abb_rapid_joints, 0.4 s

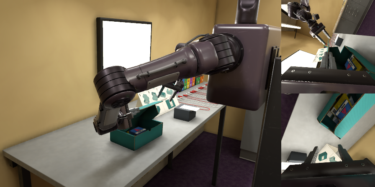R joints 102 49 -109 127 -72 -27 33, 466 -173 1130, 46 -3 -88, 65 69 32, 61. L joints 65 56 -110 90 20 56 -9, 462 80 1119, -1 -100 0, -28 0 -96, 2. Torso joints 915. Base. Camera -175 902 1474, 58 -77 -25, -80 -61 3
T_ROB_R: MoveAbsJ [102.3,48.7,-109.3,126.7,-72.4,-27.0,32.6], vmax, fine, tool0;
T_ROB_R: g_MoveTo 61.1;
T_ROB_L: MoveAbsJ [65.3,56.1,-110.1,90.2,19.9,56.4,-8.8], vmax, fine, tool0;
T_ROB_L: g_MoveTo 1.9;
Set_torso [914.6];
Set_base [0.0,0.0,0.0];

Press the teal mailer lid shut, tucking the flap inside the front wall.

T_ROB_R: MoveAbsJ [106.9,37.5,-109.4,115.9,-73.3,-9.2,59.3], vmax, fine, tool0;
T_ROB_R: g_MoveTo 76.9;
T_ROB_L: MoveAbsJ [65.3,52.6,-116.6,86.1,29.3,56.4,-34.7], vmax, fine, tool0;
T_ROB_L: g_MoveTo 0.1;
Set_base [0.1,0.1,0.0];
